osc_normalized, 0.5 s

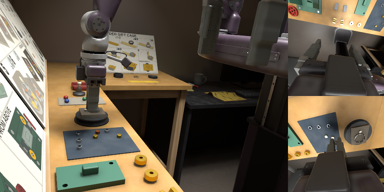R 486 -141 80, 0 1 -100, 0 -100 -1, 11. L 357 210 287, 0 0 -100, 0 -100 0, 94. Base. Camera 600 475 304, -39 -88 -28, -92 37 10

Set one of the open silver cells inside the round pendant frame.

[-0.098, -0.433, -0.099, 0.000, 0.001, 0.008, 0.83, -0.001, -0.004, 0.001, 0.000, 0.000, 0.000, -1.00, 0.000, 0.000, 0.000]
